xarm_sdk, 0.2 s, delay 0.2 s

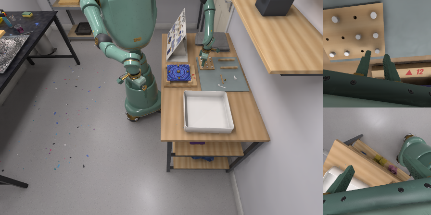R 598 -153 1058, 0 0 -100, -89 -45 0, 110. L 365 463 865, -2 0 -100, 74 -67 -1, 29. Base. Camera 1249 -270 1797, -54 22 -82, 39 92 -2
right.set_servo_cartesian([598.5, -153.1, 1058.2, -180.0, -0.3, -63.3])
right.set_gripper_position(850)
left.set_servo_cartesian([364.6, 463.2, 864.5, -179.2, 0.5, 47.7])
left.set_gripper_position(222)
base.move(0.0, 0.0, 0.0)

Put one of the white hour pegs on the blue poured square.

right.set_servo_cartesian([598.4, -153.1, 1058.3, -180.0, -0.3, -63.4])
left.set_servo_cartesian([365.1, 463.1, 861.0, -179.4, 0.6, 47.8])
base.move(0.0, 0.1, 0.0)
